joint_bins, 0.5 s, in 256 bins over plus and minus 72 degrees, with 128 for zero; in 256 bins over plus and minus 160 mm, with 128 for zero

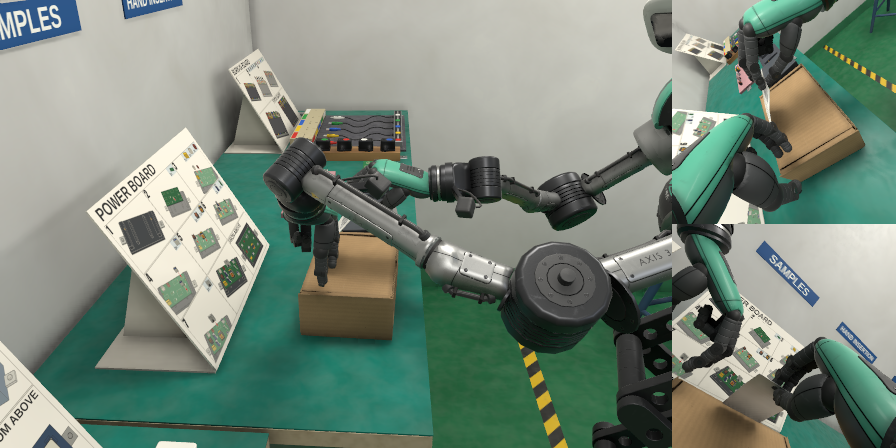R joints 55 4 -57 98 -24 -65 55, 613 116 177, 72 13 -69, 67 16 73, 0, tips 15 41 123, 24 52 125, 6 52 125, -10 43 56, -22 41 51. L joints 79 41 -45 65 94 -90 -57, 609 253 138, -1 0 -100, -26 96 0, 36, tips 15 -21 124, 23 -72 125, 7 -73 125, -10 -40 66, -21 -39 60. Torso joints 205. Base. Camera 292 969 571, 35 -84 -42, -93 -37 -3

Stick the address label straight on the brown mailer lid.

119 133 124 138 121 126 131 0 128 128 128 128 128 128 128 128 128 128 128 128 128 128 128 130 121 126 125 125 130 131 96 128 128 128 128 128 128 128 128 128 128 128 128 128 128 128 128 128 128 128
